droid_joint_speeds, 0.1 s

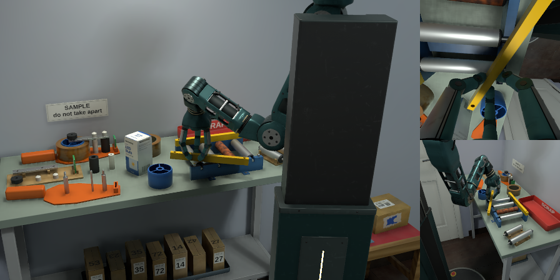R joints -71 13 107 -36 -104 -118, 253 337 77, -5 4 -100, -100 8 5, 19, tips 0 -16 156, 17 10 155, -17 10 155. Torso joints 823. Base. Camera -1199 275 743, 92 1 -39, 2 -100 1

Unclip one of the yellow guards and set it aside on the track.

[0.01, 0.00, 0.00, 0.01, 0.00, -0.01, 0.97, 0.000, 0.000, 0.000, 0.000, 0.000, 0.000, 0.000, 0.000, 0.000, 0.000, 0.000, 0.000, 0.00]
